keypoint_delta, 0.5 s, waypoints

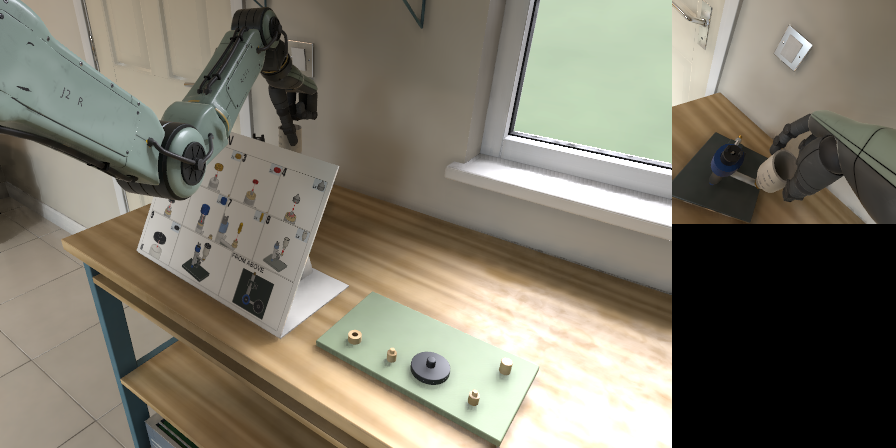R -94 347 1036, 1 100 3, 48 -3 88, 16, tips -5 32 149, 43 79 150, 8 54 84, -13 50 75. Camera 565, 1 49 87, 100 -2 0

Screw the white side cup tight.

R499500500498501496503500504t517500500i486500499m500500499r500500500
